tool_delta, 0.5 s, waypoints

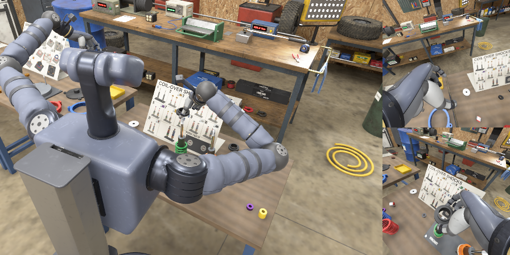R 1 611 934, -44 89 11, 23 0 97, 33, tips 15 13 124, 15 79 125, 6 45 63, -10 42 56, -22 42 51. L -435 505 1222, 41 89 -18, -40 0 -92, 47, tips 15 -4 124, 15 -89 125, 6 -43 74, -10 -40 66, -21 -39 59. Base. Camera 1687, 3 60 80, 100 -5 0

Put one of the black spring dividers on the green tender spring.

R447499607500500500485t501516498i501484498m500500500r500500500l500500500 L500500500500500500501t500501500i500500500m500500501r500500499l500500500 B500500500
